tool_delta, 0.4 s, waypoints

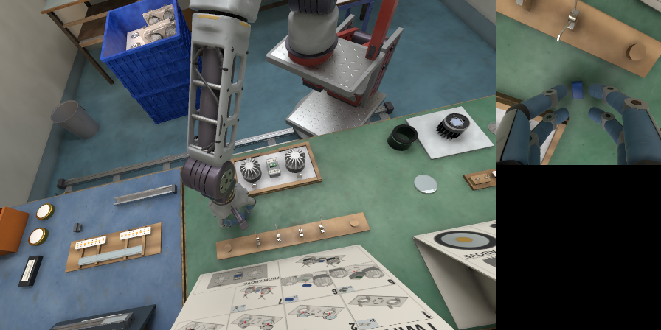R -139 625 191, 0 100 1, -83 0 -55, 27, tips 18 -22 147, 18 22 147, -18 22 147, -18 -22 147. Base. Camera 655, -15 87 47, 99 17 0

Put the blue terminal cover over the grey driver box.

R501500514500500501499t500501500i500499500m500499500r500501500 B500500500
